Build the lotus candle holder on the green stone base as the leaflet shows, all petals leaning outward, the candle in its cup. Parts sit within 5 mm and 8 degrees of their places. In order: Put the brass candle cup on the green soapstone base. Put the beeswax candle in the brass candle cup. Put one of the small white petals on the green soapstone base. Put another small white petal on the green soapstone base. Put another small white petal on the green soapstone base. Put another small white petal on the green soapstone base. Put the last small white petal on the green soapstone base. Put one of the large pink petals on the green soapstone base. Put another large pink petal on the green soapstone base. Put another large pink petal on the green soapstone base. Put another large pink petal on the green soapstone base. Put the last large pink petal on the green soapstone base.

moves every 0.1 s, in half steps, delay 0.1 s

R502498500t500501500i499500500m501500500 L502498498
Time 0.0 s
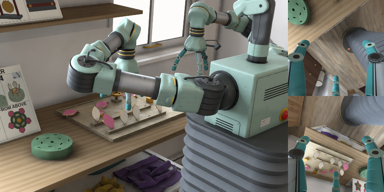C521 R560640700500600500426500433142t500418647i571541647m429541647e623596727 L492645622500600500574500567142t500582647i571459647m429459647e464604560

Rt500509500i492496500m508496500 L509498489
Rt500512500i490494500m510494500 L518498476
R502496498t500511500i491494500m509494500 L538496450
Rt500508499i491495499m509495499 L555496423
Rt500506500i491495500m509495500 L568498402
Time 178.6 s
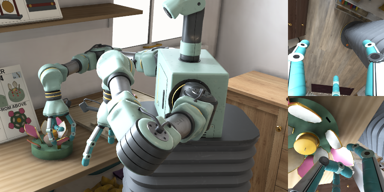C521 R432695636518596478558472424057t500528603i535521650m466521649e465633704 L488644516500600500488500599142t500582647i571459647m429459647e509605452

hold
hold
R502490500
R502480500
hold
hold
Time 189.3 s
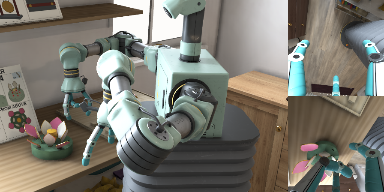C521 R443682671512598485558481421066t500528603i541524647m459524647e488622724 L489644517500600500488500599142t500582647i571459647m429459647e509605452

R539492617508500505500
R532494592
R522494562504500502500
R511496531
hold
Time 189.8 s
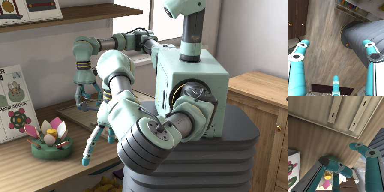C521 R450681693509599489558486420066t500528603i541524647m459524647e507619732 L489644517500600500488500599142t500582647i571459647m429459647e509605452

hold
hold
hold
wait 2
R502496498
hold
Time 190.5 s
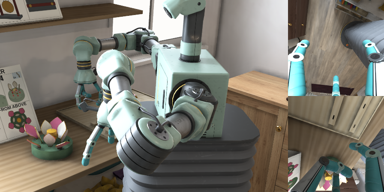C521 R450681694509599490558487420066t500528603i541524647m459524647e508619732 L488644517500600500488500599142t500582647i571459647m429459647e508605452

hold
hold
hold
B495496500
B486488500
B476479499
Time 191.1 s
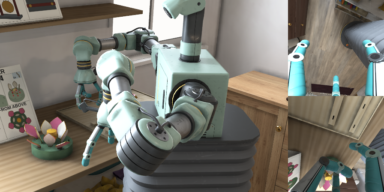C521 R451681694509599490558487420066t500528603i541524647m459524647e509619732 L489645517501600500488500599142t500582647i571459647m429459647e509605453

R511498509 B467471499
B459465499
B454461499
B453459499
B453460499
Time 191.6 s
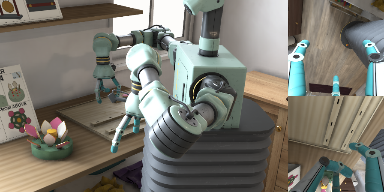C521 R471681716508599490558487420066t500528603i541524647m459524647e526619751 L508644538500600500489500599142t500582647i571459647m429459647e525605471

B456462499
B460466499
B467472499
B476479499
B486488499
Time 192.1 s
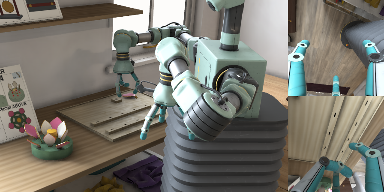C521 R490681737508599489558486420066t500528603i541524647m459524647e546619772 L527644559500600500489500599142t500582647i571459647m429459647e545605493

hold
hold
hold
hold
hold
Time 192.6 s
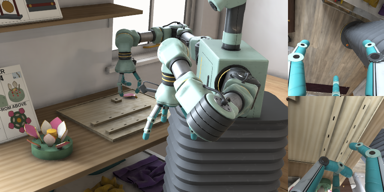C521 R491681737509599490558487419066t500528603i541524647m459524647e549619775 L527645560501600500489500599142t500582647i571459647m429459647e548605496

hold
hold
hold
hold
R503500510502514498500
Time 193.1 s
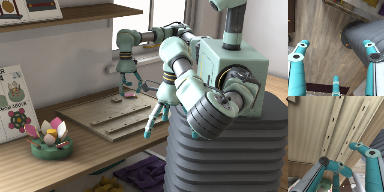C521 R492681738509599489558486419066t500528603i541524647m459524647e550619776 L528644561500600500489500599142t500582647i571459647m429459647e548605496

R505504530504530496500
R507508556505556492500
R509514578509578489500
R510516591511594487500
R509518598513598487500
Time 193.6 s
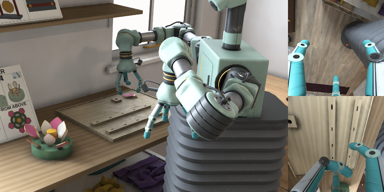C521 R492683749510599490521488403066t500528603i541524647m459524647e553619776 L528644561500600500489500599142t500582647i571459647m429459647e548605496

R509518598515600487500
R509518598515602485500
R511518597515602485500
R511518597517602486500
R511518597519600486500
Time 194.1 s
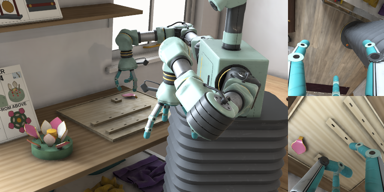C521 R494688773515598490442500419066t500528603i541524647m459524647e555619777 L528644561500600500489500599142t500582647i571459647m429459647e548605496

R509520598519600486500
R508526594519600488500
R508532592521598488500
R510538585521596488500
R509540578519590488500
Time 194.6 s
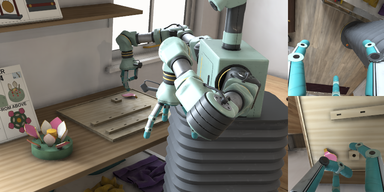C521 R496695795518598491402517488066t500528603i541524647m459524647e550621776 L528644561500600500489500599142t500582647i571459647m429459647e548605496

R507534560517570492500
R506522540512548495500
R504508520508526497500e475506492 L504498498
Re486498495
hold
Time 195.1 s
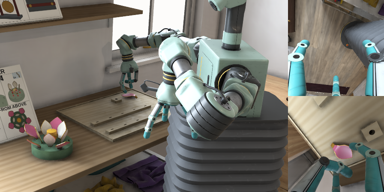C521 R497702807520598492408522533066t500528603i541524647m459524647e542626773 L528644561500600500489500599142t500582647i571459647m429459647e548605496

hold
hold
hold
hold
hold
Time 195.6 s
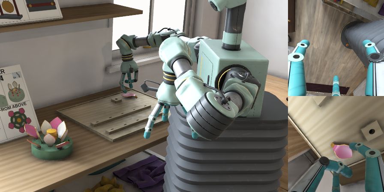C521 R497701807520598493408522533066t500528603i541524647m459524647e541625773 L528644561500600500489500599142t500582647i571459647m429459647e548605496

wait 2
R502504498
R502512498
R500522498500498500500
R500528498
R502530498
R502526498
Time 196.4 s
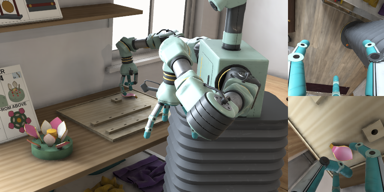C521 R497706807520598493408522533066t500528603i541524647m459524647e540627772 L528644561500600500489500599142t500582647i571459647m429459647e548605496

R504516498
R502506498
hold
R502500498i499499499m500500499
hold
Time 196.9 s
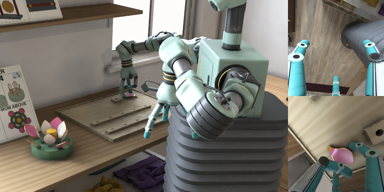C521 R497709807520598493408521533066t500528603i541524647m459524647e538629771 L528644561500600500489500599142t500582647i571459647m429459647e548605496

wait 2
Ri500501501
Rm501500501
Ri491495501m509495501
Ri491495501
Ri490495500m510495500
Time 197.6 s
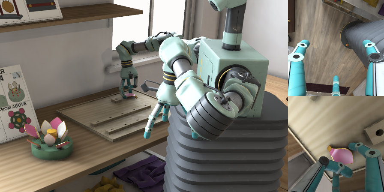C521 R496710807520598493408521533064t500528603i539523647m460523647e538629771 L528644561500600500489500599142t500582647i571459647m429459647e548605496

Ri489495499m511495500
Ri488495498m511496499
Rm511497499
R504500498500500500500i489498499
hold
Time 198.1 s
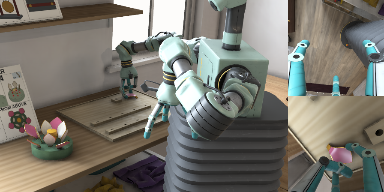C521 R496710807520598493408521532055t500528603i534517647m465518648e538629771 L528644561500600500489500599142t500582647i571459647m429459647e548605496

hold
hold
Ri490499498
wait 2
R504492496
R507486489500496500500
R513478469500480500500
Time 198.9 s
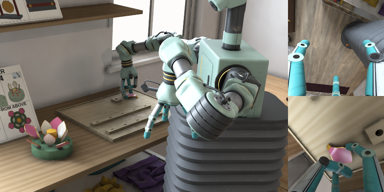C521 R496709807520598493408521532055t500528603i534517648m465518648e539629771 L528644561500600500489500599142t500582647i571459647m429459647e548605496

R521474442500464502500
R528480411500446502500
R535490395500436500500
R530502405498442498500
R522508430498458498500
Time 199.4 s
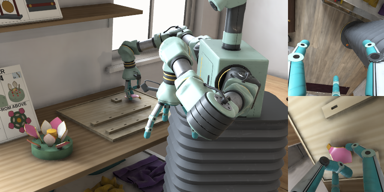C521 R501706793520598500402520502055t500528603i534517648m465517648e553622776 L528644561500600500489500599142t500582647i571459647m429459647e548605496

R511512463498476498500
R507510483
R504506496
hold
hold
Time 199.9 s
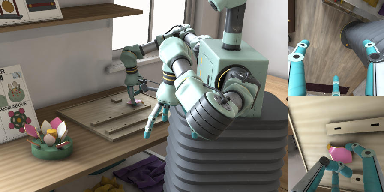C521 R504709784521598504404522483055t500528603i534517648m465517648e555621777 L528644561500600500489500599142t500582647i571459647m429459647e548605496

hold
Ri510506500m490506500
Ri511507500m488507500
Ri512507500m488507500
Ri505503499m495503499
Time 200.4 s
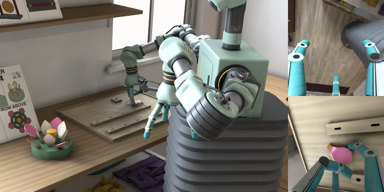C521 R504709784521598503404522483067t500528603i542522648m457522648e555621777 L528644561500600500489500599142t500582647i571459647m429459647e548605496

Ri499500499m502500499
Ri496499499m505499499
hold
Ri497500500
hold
Ri499500500
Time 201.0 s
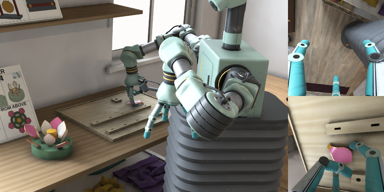C521 R504709784521598503404522483067t500528603i541524647m459523647e555621777 L528644561500600500489500599142t500582647i571459647m429459647e548605496

hold
hold
R502492498
R500484498502500498500
R500478498503500488500
R498474498504500478500
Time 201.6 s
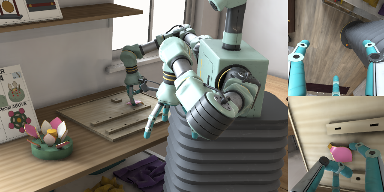C521 R504707784522597504404523483066t500528603i541524647m459523647e555621777 L528644561500600500489500599142t500582647i571459647m429459647e548605496

R494476499507500465500
R492480497508500457500
R492486495510500453500
R492488497510500455500
R494492497509500463500
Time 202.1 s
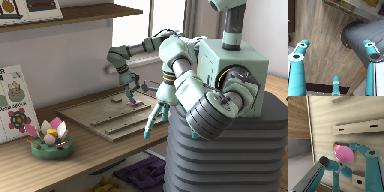C521 R503703784550586509415551485066t500528603i541524647m459523647e541626772 L528644561500600500489500599142t500582647i571459647m429459647e548605496

R494494497506500473500
hold
R502496498501500494500
R504496500
hold
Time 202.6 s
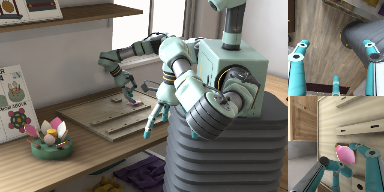C521 R502702783563576511425564487066t500528603i541524647m459523647e529629767 L528644561500600500489500599142t500582647i571459647m429459647e548605496

hold
hold
hold
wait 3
R504504498500504500500
R504512498500506500500
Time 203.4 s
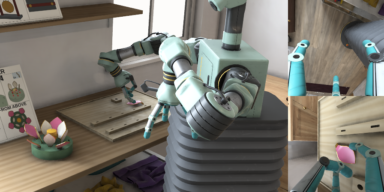C521 R502702783564576511425565487066t500528603i541524647m459523647e529629767 L528644561500600500489500599142t500582647i571459647m429459647e548605496

R504522498500508500500
R504524498500508500500
R504520498
R504510498
hold
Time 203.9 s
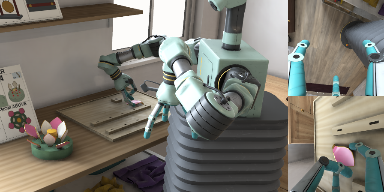C521 R502707783564576508424565491066t500528603i541524647m459523647e527632765 L528644561500600500489500599142t500582647i571459647m429459647e548605496

Rm501502500
R504500500i501502500m502503499
Ri501503500m503504499
Ri502504500m503505499
R504500500500500500500i502505501m502506500
Ri502506501
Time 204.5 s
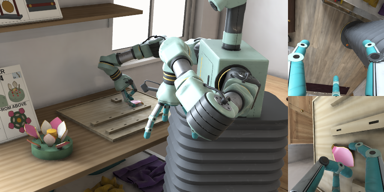C521 R502707783564576508424564491065t500528603i540523646m461523646e527633765 L528644561500600500489500599142t500582647i571459647m429459647e548605496

Ri490495500m508494501
R502500498m507494501
Ri491495500m505494501
Ri494497500m504497501
Rm506498500
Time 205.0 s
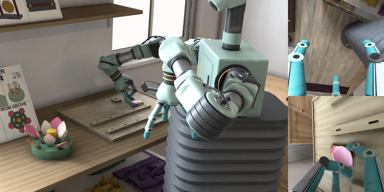C521 R502708783564576508424564491056t500528603i534519647m464519647e527633765 L528644561500600500489500599142t500582647i571459647m429459647e548605496

Ri494498500
Ri493498500m507498500
hold
hold
hold
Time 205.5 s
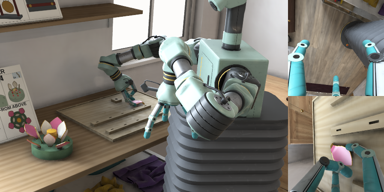C521 R502708783564576508424565491055t500528603i534518648m465518649e527633765 L528644561500600500489500599142t500582647i571459647m429459647e548605496

R502488498
R501478494498498500500
R494460480490488501500
R484444459478474502500
R470430432464454505500
R460426411452440506500
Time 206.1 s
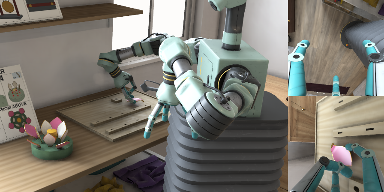C521 R501702780563577508425563481055t500528603i534518648m465518649e529629766 L528644561500600500489500599142t500582647i571459647m429459647e548605496

R453430396446430505500
R450438388446426505500
R448456384446424505500
R445472380448424505500
R443486377448422505500
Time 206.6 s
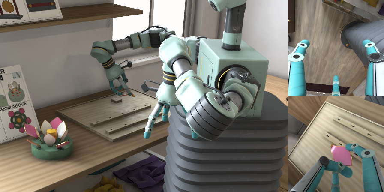C521 R489688756555583507450540423055t500528603i533518648m465518649e525622765 L528644561500600500489500599142t500582647i571459647m429459647e548605496

R443494375450422506500
R443496375452420506500
R445496374455420508500
R445496374457418508500
R443498375457418508500
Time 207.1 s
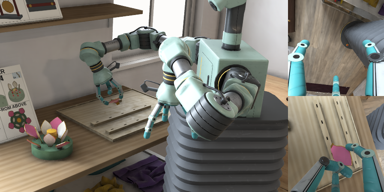C521 R475686727547588507510502400055t500528603i533518648m465518649e510622754 L528644561500600500489500599142t500582647i571459647m429459647e548605496

R443498375459416508500
R443496375461416508500
R443496375463416509500
R443496377465414509500
R445496376467414509500
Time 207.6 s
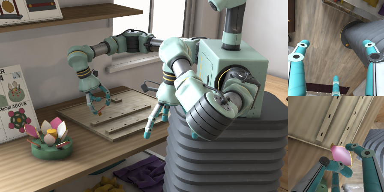C521 R461686698537593505570476433055t500528603i533518648m465518649e495622736 L528644560500600500489500599142t500582647i571459647m429459647e548605496

R445496376469412509500
R443498377471412509500
R445498380473414508500
R452504394477424508500
R463512417483438508500
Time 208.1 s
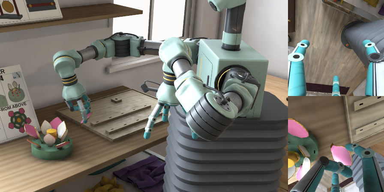C521 R447686668528596505596472502055t500528603i533518648m465518649e484620711 L528644560500600500489500599142t500582647i571459647m429459647e548605496

R477516450489462507500
R490516477494480505500
hold
R502504502
hold
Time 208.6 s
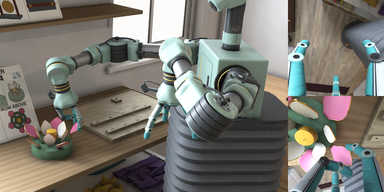C521 R441690656523597505591477534055t500528603i533518648m465518649e482622698 L528644560500600500489500599142t500582647i571459647m429459647e548605496

hold
hold
hold
hold
R504496504
R505498506
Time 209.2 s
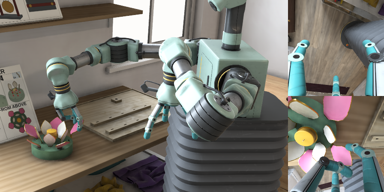C521 R441690656523597505591477533055t500528603i533518648m465518649e482622698 L528644560500600500489500599142t500582647i571459647m429459647e548605496

hold
hold
hold
hold
hold
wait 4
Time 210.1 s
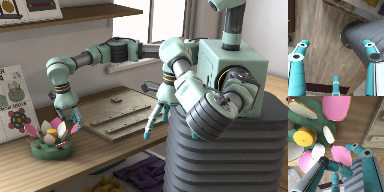C521 R441690657523597505591477533055t500528603i533518648m465518649e482622699 L528644560500600500489500599142t500582647i571459647m429459647e548605496

R498504500
R494510499
R494512499
R494510501500498502500
R498508502
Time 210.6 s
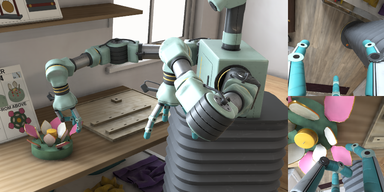C521 R440692656523597505591477533055t500528603i533518648m465518649e482623697 L528644560500600500489500599142t500582647i571459647m429459647e548605496

R502508502
R502506502
R502504502
hold
hold
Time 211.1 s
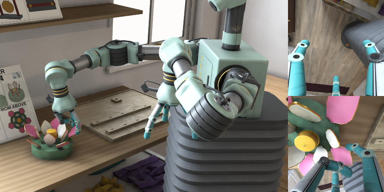C521 R439694656522597505591477534055t500528603i534518648m465518649e482624696 L528644560500600500489500599142t500582647i571459647m429459647e548605496

R502500502
hold
hold
hold
R502502502
R502506502500502502500
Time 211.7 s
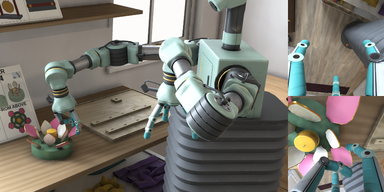C521 R439694656522597505591477534055t500528603i533518648m465518649e482624695 L528644560500600500489500599142t500582647i571459647m429459647e548605496

hold
Ri492498499
Ri492497499
Ri491497499
hold
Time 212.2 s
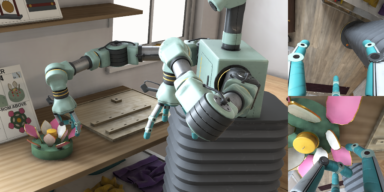C521 R439696656522597505592478533055t500528603i533517648m465518649e482625696 L528645560500600500489500599142t500582647i571459647m429459647e548605496

Ri495498500m504498500
Ri494497499m505497500
Ri493497499m506496500
Ri492497499
Rm507497500
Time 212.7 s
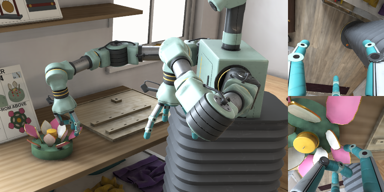C521 R439695656522597505592478533048t500528603i528515648m468515649e482625696 L528644560500600500489500599142t500582647i571459647m429459647e548605496

R502502502i491497499
R502506502498500498500m507498499
R502510502
R502510502
R504510500500498500500
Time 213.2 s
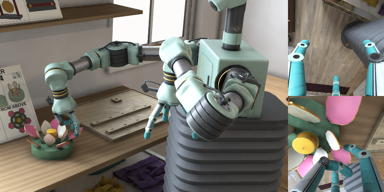C521 R439696656523597504592477533049t500528603i529515650m468515650e482626695 L528644560500600500489500599142t500582647i571459647m429459647e548605496

R504510500
hold
Rm506498499
Ri490495498
hold
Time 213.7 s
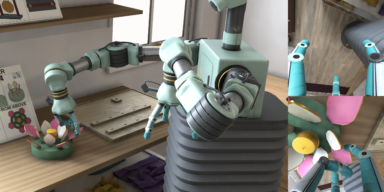C521 R439696656523597505591477534049t500528603i529516650m468515650e482626694 L528644560500600500489500599142t500582647i571459647m429459647e548605496

hold
Ri510506500m491505500
Ri511507500m489507500
Ri513507501m487507501
Ri514509501m492505500
Ri506504499m499502499
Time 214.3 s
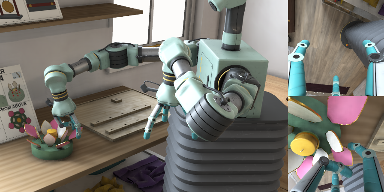C521 R439698656523597505591477534066t500528603i540522650m458521650e482626694 L528645560500600500489500599142t500582647i571459647m429459647e548605496

Ri501501498m501501498
Ri499500498m501501498
Ri498499498m501501498
Ri497499498m502501498
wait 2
R504486504
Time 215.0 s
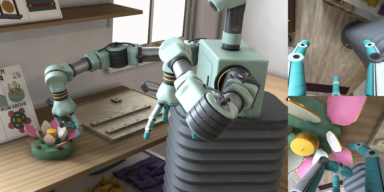C521 R439697656523597505591477534065t500528603i540523647m460523647e482626695 L528644560500600500489500599142t500582647i571459647m429459647e548605496

R502470504
R502446504
R502434502
R504438502
R504454502
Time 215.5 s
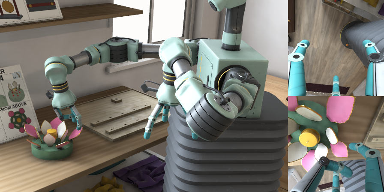C521 R439689656522597505591477534065t500528603i540523647m460524647e482621696 L528644560500600500489500599142t500582647i571459647m429459647e548605496

R504474502
R502488502
hold
hold
hold
